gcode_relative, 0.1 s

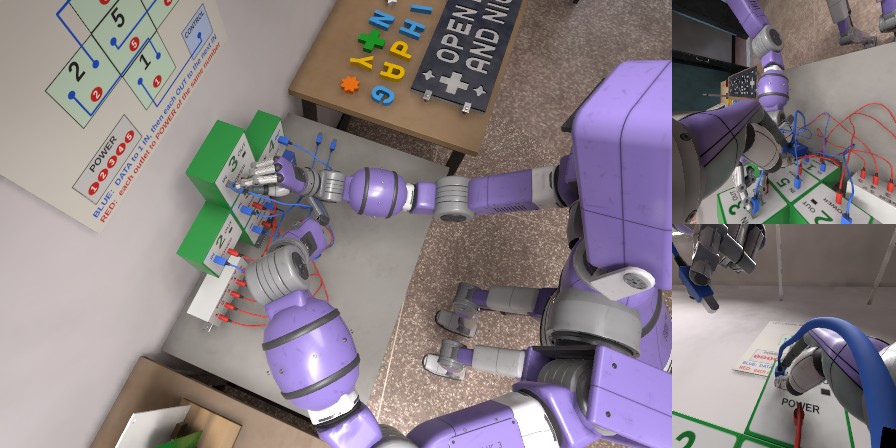R 714 37 373, 82 56 10, -9 -4 99, 0, tips 15 37 124, 18 58 126, 7 45 63, -10 43 56. L 581 109 359, 59 -12 -80, 53 80 27, 3, tips 15 -35 124, 16 -59 126, 6 -45 63, -10 -44 55. Base. Camera 406 300 1094, 13 -33 -93, -93 -36 -1

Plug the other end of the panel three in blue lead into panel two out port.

T2 G91 G1 X0.0 Y0.0 Z0.0 A0.0 B0.0 C0.0 S0.0
